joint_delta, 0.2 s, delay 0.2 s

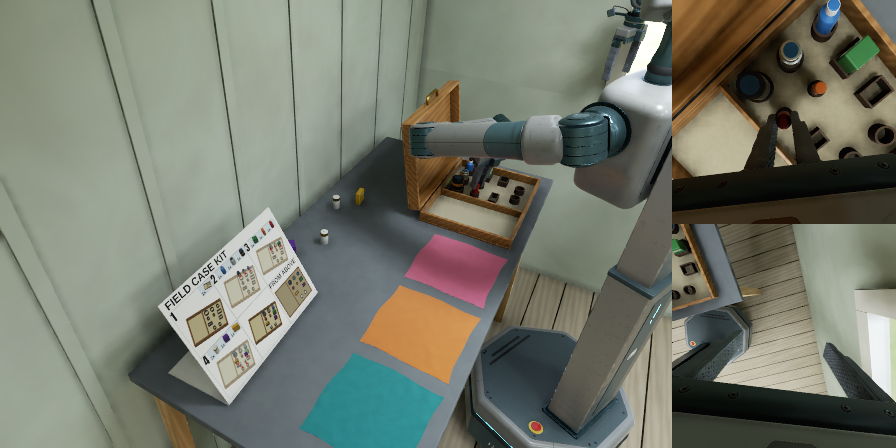R joints 148 89 -124 112 -79 112 -155, 404 -565 401, 0 0 -100, 0 -100 0, 128. L joints 71 16 -99 110 56 -83 89, 512 -20 66, 21 -3 -98, -17 -99 0, 22. Torso joints 795. Base. Camera -423 1299 1045, 64 -47 -61, -59 -81 0

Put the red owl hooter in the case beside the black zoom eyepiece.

R500500500500501501500500 L495497485489490516502495 B500500500
